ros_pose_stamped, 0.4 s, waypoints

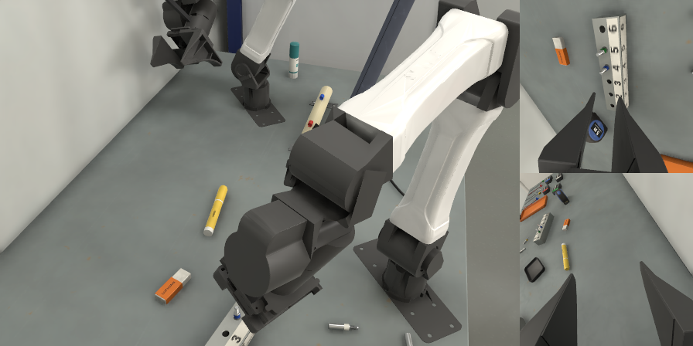R 270 -271 169, 57 70 -44, 67 -70 -25, 75. L 301 306 119, 35 -31 -88, -27 87 -41, 26. Camera 459 650 613, -31 -71 -63, -92 39 0
right_pose: {position: {x: 0.2704, y: -0.2712, z: 0.1688}, orientation: {x: -0.810, y: -0.255, z: -0.441, w: 0.291}}
right_gripper: {position: 0.0750}
left_pose: {position: {x: 0.3012, y: 0.3059, z: 0.1189}, orientation: {x: -0.171, y: 0.955, z: -0.189, w: 0.150}}
left_gripper: {position: 0.0260}

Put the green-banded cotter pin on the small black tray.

left_pose: {position: {x: 0.2932, y: 0.2861, z: 0.1123}, orientation: {x: 0.011, y: 0.970, z: -0.113, w: 0.216}}
